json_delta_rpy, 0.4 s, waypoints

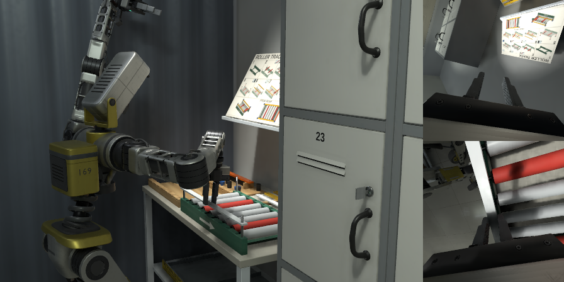R 249 -346 100, -10 2 -99, 96 -26 -10, 20. L 312 43 757, 40 -87 -28, 88 45 -13, 41. Camera -724 -1499 551, 64 75 -16, 76 -65 -1

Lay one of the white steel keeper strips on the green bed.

{"right": {"position": {"x": -0.3, "y": -0.2, "z": -5.2}, "grip": 0.00}, "left": {"position": {"x": 0.0, "y": 0.2, "z": 0.0}}}
